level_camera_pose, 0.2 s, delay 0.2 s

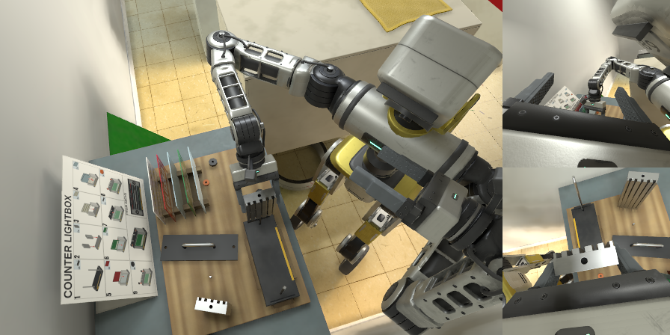R 3 759 289, 15 82 -55, -96 0 -27, 82. L 176 414 217, -72 6 69, 61 53 59, 110. Base. Camera 1845, -2 89 46, 100 3 0
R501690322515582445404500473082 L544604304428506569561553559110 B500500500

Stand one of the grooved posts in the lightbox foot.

R501711322515582445404499473072
